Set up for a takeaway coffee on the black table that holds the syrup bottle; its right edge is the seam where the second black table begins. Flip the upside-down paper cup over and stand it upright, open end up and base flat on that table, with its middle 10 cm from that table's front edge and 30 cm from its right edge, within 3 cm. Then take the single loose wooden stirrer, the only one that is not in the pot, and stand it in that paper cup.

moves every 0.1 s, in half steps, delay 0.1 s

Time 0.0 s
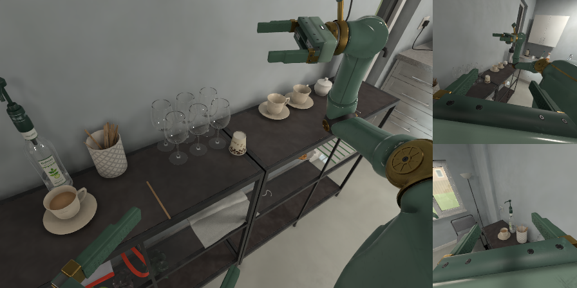C543 R526551382401508493492489599110e599615402 L493565281546507588588507453110e506614202

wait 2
R495502497502498501500
R487508495502494501500e504508497
R477516492504490502500e507512495
R471522491505488503500e508518493 L503498499
R465526490503484506500e509524491
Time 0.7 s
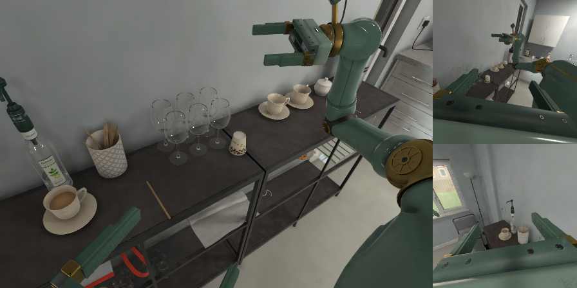C543 R523553381401507489488487598110e600616401 L493565281546507588588507453110e506614202

R459534487502482508500e513528489
R457540488501484510500e517528486
R456546492497484514500e526534482
R458552498491486516500e528538478
R460560506486492517500e530538478
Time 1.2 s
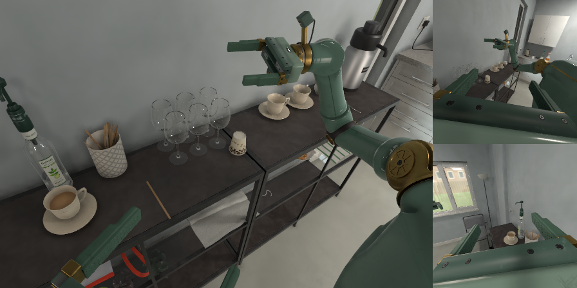C543 R510565377404497472473485595110e606626397 L493565281546507588588507453110e507614202

R464568517483498518500e538536475 L500500500
R469576531481506519500e542534473
R477586547477516517500e547530471
R488600560477526513500e553526469
R500614571477534508500e556522469
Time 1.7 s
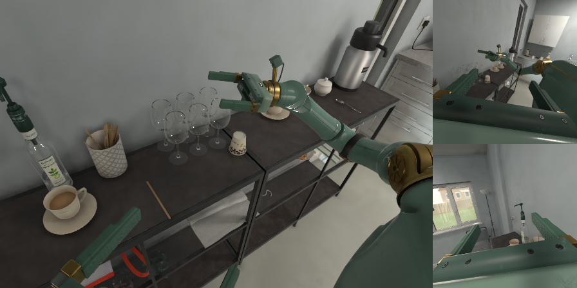C543 R501586386405477480479499598110e618634389 L493565281546507588588507453110e506614202

R516628579480542503500e558518468
R533640586481548497500e560510469
R549646586485552490500e559502471
R566646579491552484500e555498473
R580644571494552478500e552494476
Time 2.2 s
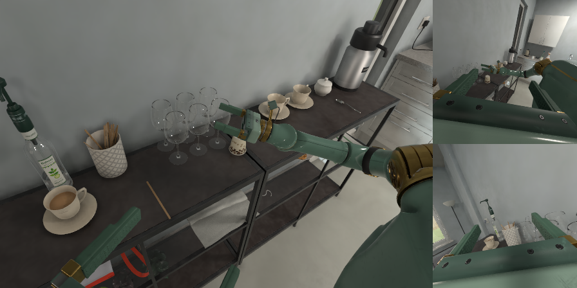C543 R508619405405477520517515597110e631638381 L493565281546507588588507453110e506614202

R589634559495548475500e546490477
R592620549498544474500e541490479
R589600537500538475500e535492482
R579580527502532476500e528492486
R565560519502524480500e520492488
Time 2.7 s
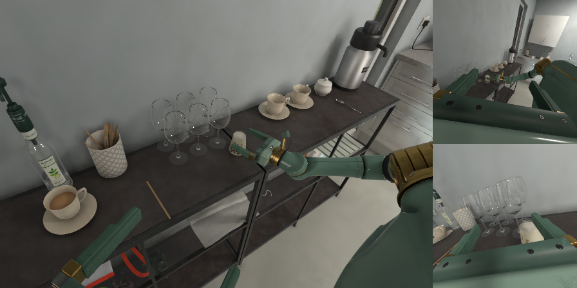C543 R531655421420499560559508580110e644636375 L493565281546507588588507453110e506614202

R546540511502516488500e514494491
R527520505502510492500
R508506502
R500500500
hold
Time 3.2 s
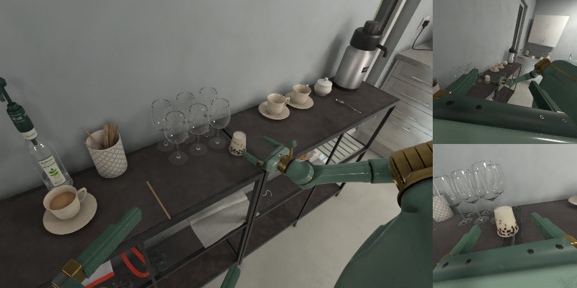C543 R542665424429507570570499571110e647635373 L493565281546507588588507453110e507614202

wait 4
R500496500
hold
hold
hold
R488504509500500500490
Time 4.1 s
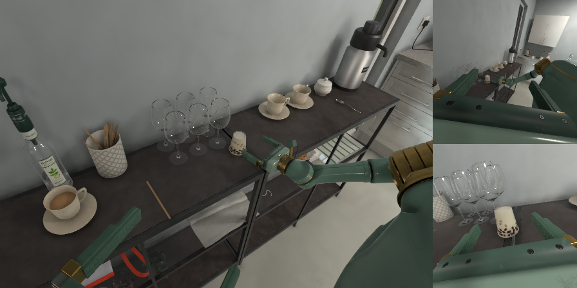C543 R542664424429507570570500571110e647635373 L493565281546507588588507453110e507614202

R475510521
R460514533
R450516541
R454512543
R461510538
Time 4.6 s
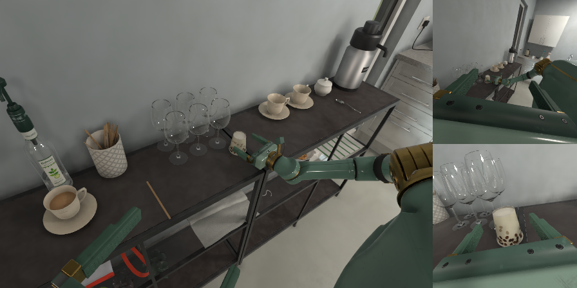C543 R531668433429507570570500571100e635639378 L493565281546507588588507453110e507614202

R474506527
R484502517
R493500508
hold
hold
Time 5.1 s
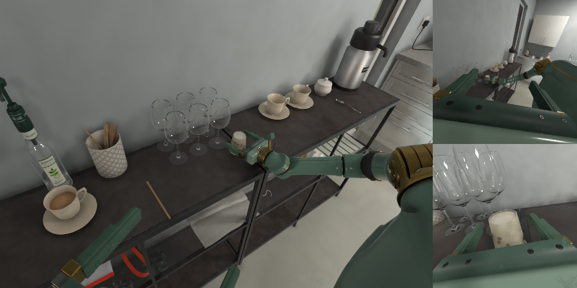C543 R527669438429507570570500571100e630640380 L493565281546507588588507453110e507614202

hold
hold
hold
R501502498499500502500
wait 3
R500498500500500500460
R500498500500500500460
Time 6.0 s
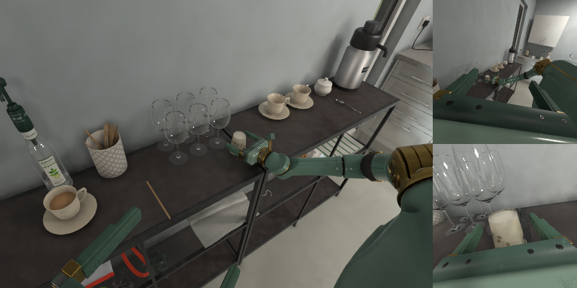C543 R527670438429507570570501571100e630640379 L493565281546507588588507453110e507614202

R500498500500500500460
R502500501500500500486
hold
hold
hold
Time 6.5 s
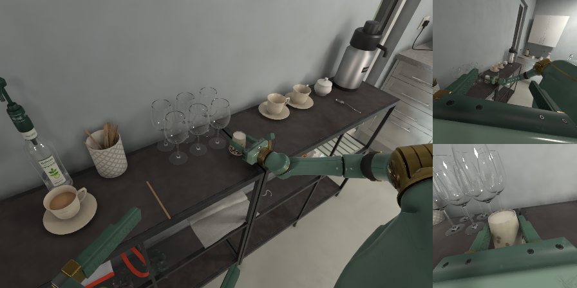C543 R527670438429507570570501571056e630640380 L493565281546507588588507453110e507614202

hold
hold
Re499486515
R500498500e497476526
R501496498500500500497e498476524
R503486490499500502496e506482515
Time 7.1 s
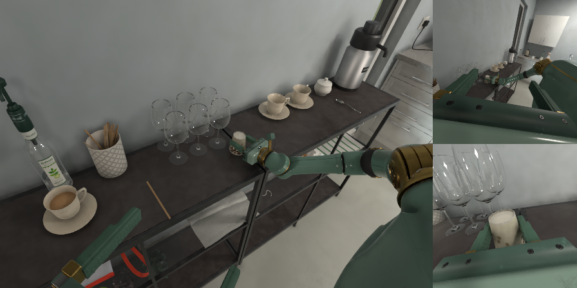C543 R527670438429507570570501571054e630636384 L493565281546507588588507453110e506614202

R502476479494500506508
R494462465481504519508
R483458452466508534500
R469462444455510546500
R456468442449510557500
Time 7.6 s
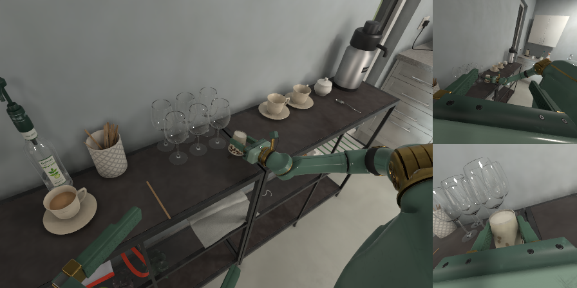C543 R526662430430508571571522567052e632637381 L493565281546507588588507453110e506614202

R451472444444510561508
R451476444444510561500
R453482445446512562500
R452486447446512562500
R451490448446512562500
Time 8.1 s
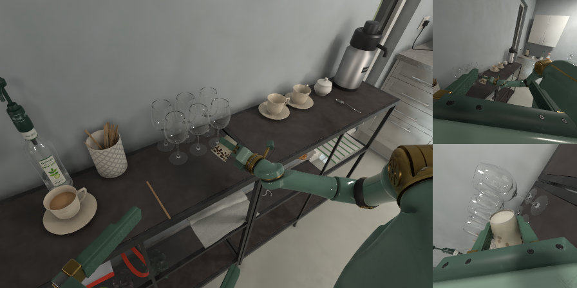C543 R513655415434508575545584531051e620656362 L493565281546507588588507453110e506614202

R451494451448512563500
R450500453450512564508e426524405
R452502454450512564500
R453506456450512564500
R452510458450514564500e433496423
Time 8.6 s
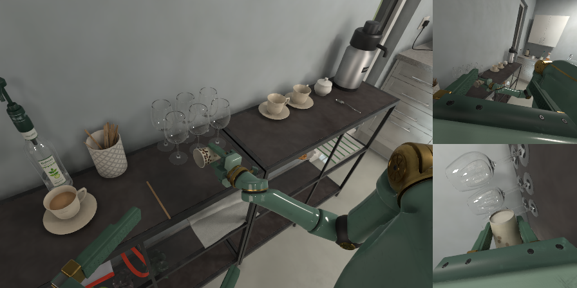C543 R499653402438508578487597480051e600665335 L493565281546507588588507453110e506614202

R453514461451514565500e448492458
R455518465450514566500e460492485
R456522467450512566500e467492503
R456524472452514567500e464492499
R459528475457514563500e462490498
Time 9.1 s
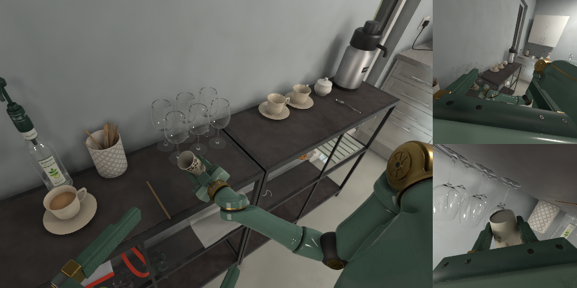C543 R486658392442509581433552447050e586663324 L493565281546507588588507453110e506614202

R463532480463510555500e466490500
R475536491475506539500e474492502
R485536499484504521500e482494504
R491526504493502510500
R497518505
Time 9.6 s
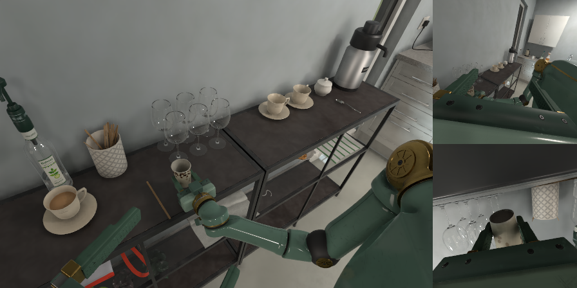C543 R477667388446510583416502445050e577661324 L493565281546507588588507453110e506614202

hold
hold
hold
hold
R500500500
R500504500
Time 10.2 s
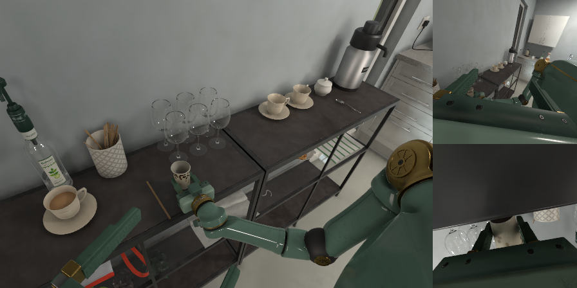C543 R477670388445510583416501445050e577661325 L493565281546507588588507453110e507614202

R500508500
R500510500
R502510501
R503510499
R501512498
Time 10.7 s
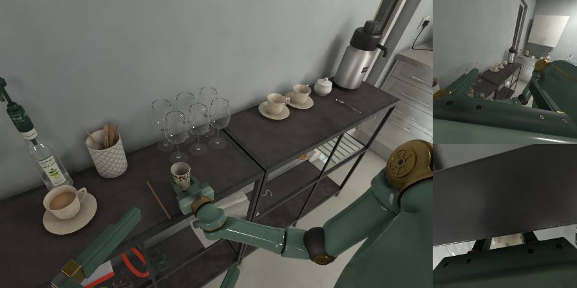C543 R477672388446510583416501445050e577661326 L493565281546507588588507453110e506614202

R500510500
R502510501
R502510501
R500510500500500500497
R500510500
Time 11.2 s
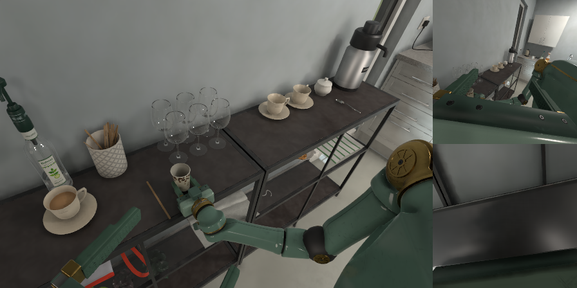C543 R477675388445510583416501445049e577661327 L493565281546507588588507453110e506614202

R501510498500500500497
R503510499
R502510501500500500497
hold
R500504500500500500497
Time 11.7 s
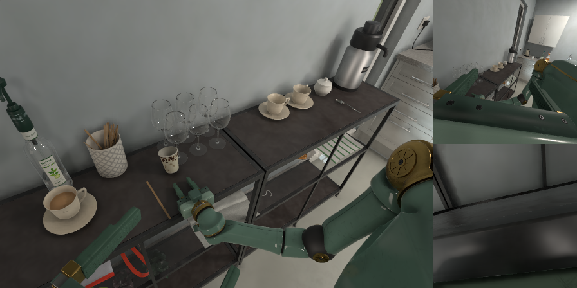C543 R477678388445510583416500445041e576661327 L493565281546507588588507453110e506614202

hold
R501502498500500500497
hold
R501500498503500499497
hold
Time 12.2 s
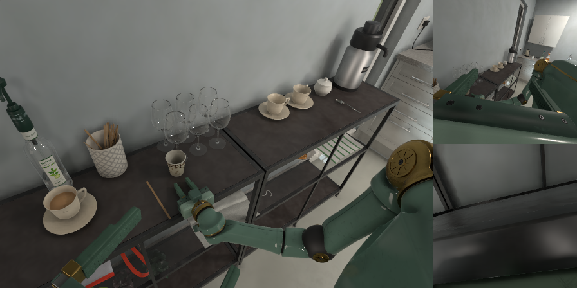C543 R477678388445511583416499445035e576661327 L493565281546507588588507453110e506614202

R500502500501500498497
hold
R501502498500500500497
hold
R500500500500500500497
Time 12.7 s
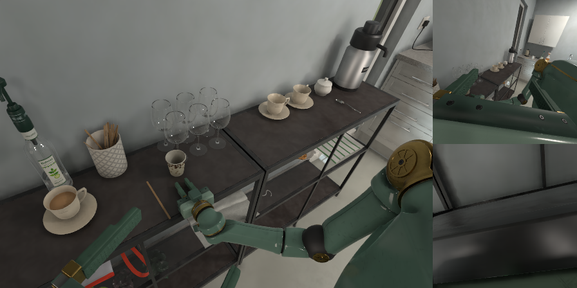C543 R477678388445511583417500445026e576661327 L493565281546507588588507453110e507614202

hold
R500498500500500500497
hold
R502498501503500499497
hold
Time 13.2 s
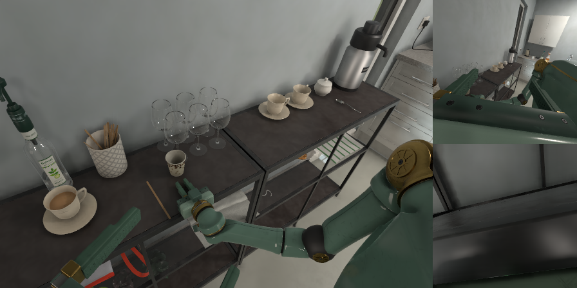C543 R477678388445511583417499445020e576661327 L493565281546507588588507453110e506614202

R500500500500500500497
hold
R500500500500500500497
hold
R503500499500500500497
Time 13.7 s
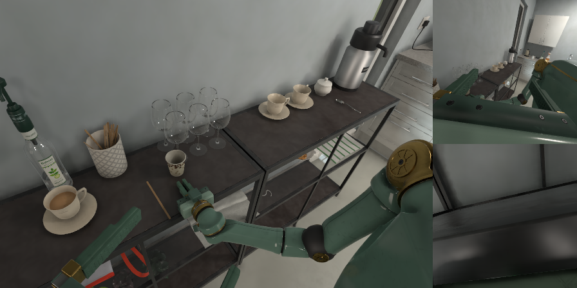C543 R477678388445511583417500445011e576661327 L493565281546507588588507453110e506614202

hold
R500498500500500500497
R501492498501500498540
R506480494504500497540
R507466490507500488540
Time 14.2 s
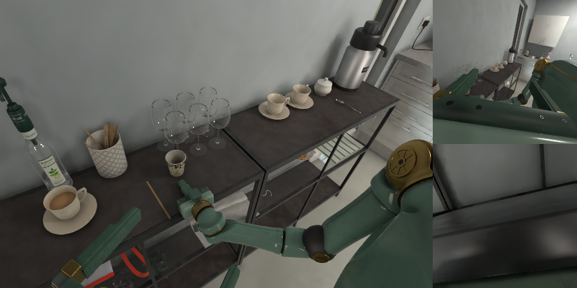C543 R477677388445511583417500445025e577661326 L493565281546507588588507453110e506614202

R507452488513498471540
R506452489523496453540
R505460491530494437516
R504466497532492429500
R501472498533490427500
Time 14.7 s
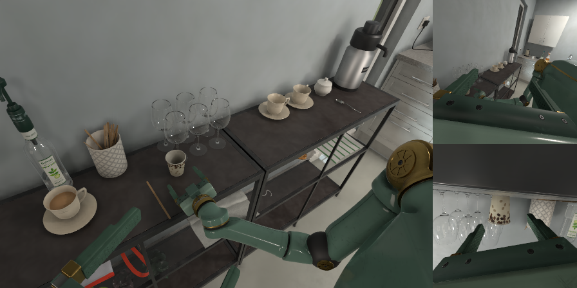C543 R479666386448517584428544446092e577660322 L493565281546507588588507453110e506614202

R499478497534488425500e490498515
R498480499534486425500
R499484502531486426500
R497490501528486427500
R496492503528484427500
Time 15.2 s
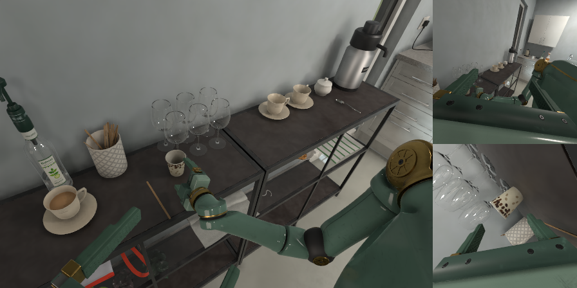C543 R478661385452525584478589461092e574660325 L493565281546507588588507453110e506614202

R496496503527480424500
R498500504527480426500
R498502504527478426500
R497502505524476426500
R499504506524476426500e487490532
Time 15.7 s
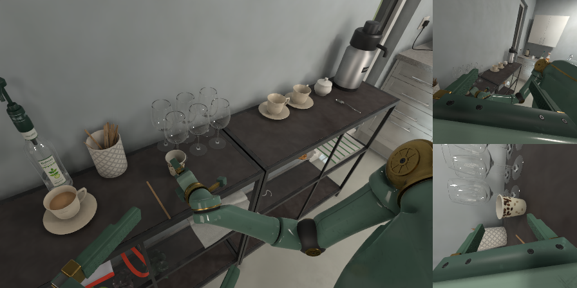C543 R477661386458534584549586490092e570658331 L493565281546507588588507453110e506614202

R501506507522474426500
R501506510521474427500
R502506508520472429500
R502504508516472432500
R504504509513476443500
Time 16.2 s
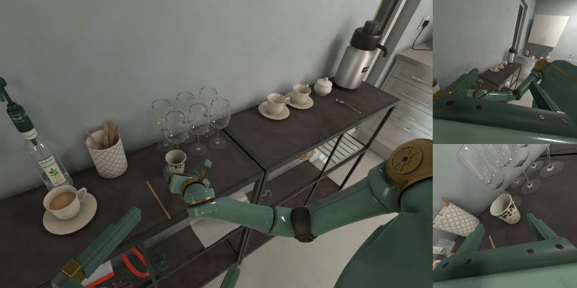C543 R477662388464543583592533523092e567655339 L493565281546507588588507453110e507614202

R503502506509484462500
R503500504505490478500
hold
hold
R494508515
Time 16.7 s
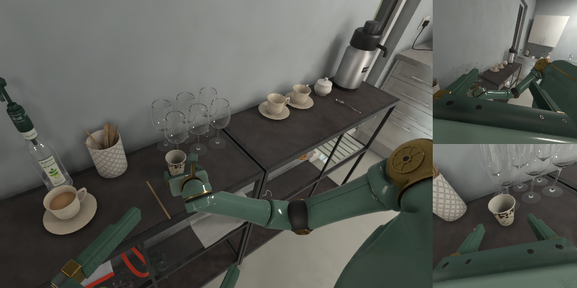C543 R477663389467547582593500537092e565654343 L493565281546507588588507453110e507614202

R486518531500502500500
R481526549
R476530557
R477528556501500503500
R482524545
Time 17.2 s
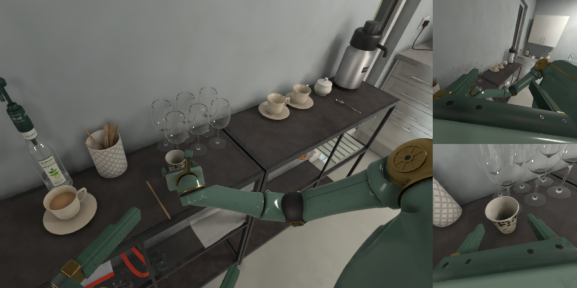C543 R473669399468547582593499536092e562650348 L493565281546507588588507453110e507614202

R491518534
R495510522
R499504511
R499500502
hold
